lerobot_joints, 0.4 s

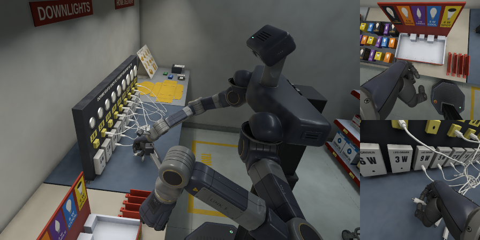R joints 38 55 -94 86 21 -71 107, 566 -135 45, 15 31 -94, 74 -66 -11, 0, tips 18 36 106, 19 57 107, 7 45 62, -10 42 56, -22 42 51. L joints 91 85 -66 102 95 -102 54, 355 384 300, -27 -51 -82, -69 -49 53, 11, tips 18 -29 106, 18 -66 107, 6 -44 74, -10 -40 66, -21 -39 60. Torso joints 644. Base. Camera 312 802 850, 4 -86 -50, -99 -9 8
{"right_j1.pos": 38.1, "right_j2.pos": 55.4, "right_j3.pos": -93.9, "right_j4.pos": 86.0, "right_j5.pos": 21.5, "right_j6.pos": -71.3, "right_j7.pos": 107.2, "right_grip.pos": 0, "right_thumb_x.pos": 17.8, "right_thumb_y.pos": 36.2, "right_thumb_z.pos": 105.6, "right_index_x.pos": 18.6, "right_index_y.pos": 56.6, "right_index_z.pos": 107.3, "right_middle_x.pos": 6.8, "right_middle_y.pos": 45.0, "right_middle_z.pos": 62.3, "right_ring_x.pos": -9.9, "right_ring_y.pos": 42.4, "right_ring_z.pos": 55.9, "right_little_x.pos": -22.0, "right_little_y.pos": 41.8, "right_little_z.pos": 50.6, "left_j1.pos": 91.3, "left_j2.pos": 85.5, "left_j3.pos": -65.6, "left_j4.pos": 101.7, "left_j5.pos": 95.0, "left_j6.pos": -102.2, "left_j7.pos": 54.5, "left_grip.pos": 11, "left_thumb_x.pos": 17.9, "left_thumb_y.pos": -28.8, "left_thumb_z.pos": 106.0, "left_index_x.pos": 17.7, "left_index_y.pos": -65.6, "left_index_z.pos": 107.5, "left_middle_x.pos": 6.5, "left_middle_y.pos": -43.9, "left_middle_z.pos": 74.3, "left_ring_x.pos": -9.6, "left_ring_y.pos": -40.0, "left_ring_z.pos": 65.9, "left_little_x.pos": -21.4, "left_little_y.pos": -39.2, "left_little_z.pos": 59.9, "t1.pos": 644.0, "forward.pos": 0.0, "left.pos": 0.0, "turn_left.pos": 0.0}

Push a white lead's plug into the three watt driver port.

{"right_j1.pos": 28.0, "right_j2.pos": 54.4, "right_j3.pos": -86.6, "right_j4.pos": 77.6, "right_j5.pos": 19.3, "right_j6.pos": -78.9, "right_j7.pos": 122.4, "right_grip.pos": 0, "right_thumb_x.pos": 21.4, "right_thumb_y.pos": 60.4, "right_thumb_z.pos": 87.9, "right_index_x.pos": 24.7, "right_index_y.pos": 32.4, "right_index_z.pos": 88.9, "right_middle_x.pos": 6.8, "right_middle_y.pos": 45.0, "right_middle_z.pos": 62.2, "right_ring_x.pos": -10.0, "right_ring_y.pos": 42.6, "right_ring_z.pos": 55.8, "right_little_x.pos": -21.6, "right_little_y.pos": 41.8, "right_little_z.pos": 50.4, "left_j1.pos": 91.3, "left_j2.pos": 85.5, "left_j3.pos": -65.6, "left_j4.pos": 101.6, "left_j5.pos": 95.0, "left_j6.pos": -102.2, "left_j7.pos": 54.4, "left_grip.pos": 12, "left_thumb_x.pos": 18.2, "left_thumb_y.pos": -28.6, "left_thumb_z.pos": 106.3, "left_index_x.pos": 17.2, "left_index_y.pos": -65.8, "left_index_z.pos": 107.8, "left_middle_x.pos": 6.6, "left_middle_y.pos": -43.9, "left_middle_z.pos": 73.8, "left_ring_x.pos": -9.7, "left_ring_y.pos": -40.6, "left_ring_z.pos": 66.4, "left_little_x.pos": -21.2, "left_little_y.pos": -39.2, "left_little_z.pos": 60.0, "t1.pos": 643.6, "forward.pos": 0.1, "left.pos": 0.0, "turn_left.pos": 0.0}
